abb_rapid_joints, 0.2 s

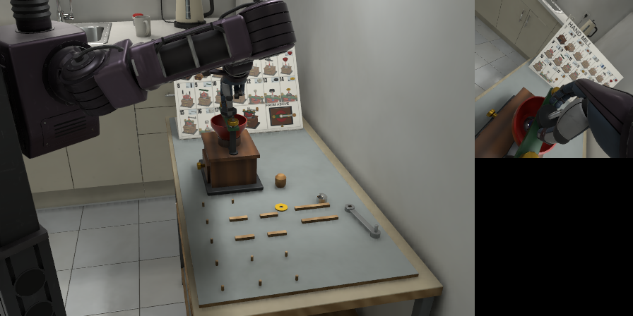R joints 116 46 -127 115 91 -32 14, 474 -84 212, -1 -1 -100, 60 80 -1, 45, tips 13 10 105, 20 68 105, 5 68 106, -8 34 53, -18 33 48. Torso joints 688. Base. Camera -318 -889 656, 63 62 -46, 70 -72 0
MoveAbsJ [116.3,45.6,-126.5,114.9,91.3,-31.6,14.2], vmax, fine, tool0;
g_MoveTo 45.1;
Set_thumb [13.2,10.2,104.5];
Set_index [19.7,67.8,105.3];
Set_middle [5.3,68.0,105.7];
Set_ring [-7.9,34.0,53.5];
Set_little [-18.1,32.7,47.8];
Set_torso [688.0];
Set_base [0.0,0.0,0.0];

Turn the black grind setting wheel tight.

MoveAbsJ [104.4,47.8,-111.5,106.4,111.7,-43.0,-25.8], vmax, fine, tool0;
g_MoveTo 43.0;
Set_thumb [12.7,12.8,104.5];
Set_index [19.6,65.7,105.3];
Set_middle [5.4,65.1,105.7];
Set_ring [-7.8,33.8,55.1];
Set_little [-18.1,32.7,49.3];
